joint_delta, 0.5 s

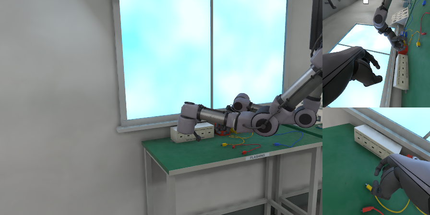R joints 7 4 96 -3 -72 40, 523 -296 61, 3 29 -96, 82 -55 -14, 4, tips 16 32 109, 22 60 110, 5 43 74, -11 40 66, -27 37 59. L joints 33 -10 65 76 -75 -123, 626 -64 184, 55 -68 -49, 40 73 -56, 9, tips 15 -30 125, 22 -64 125, 5 -44 74, -11 -40 66, -27 -38 59. Torso joints 481. Base. Camera 161 1228 555, 43 -88 -21, -90 -43 -4

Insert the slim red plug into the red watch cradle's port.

R499501501501500500499t500499500i500501500m500500500r500500500l499500500 L498499502499500501500t500501500i500500500m500500500r500500500l500500500 B498499500
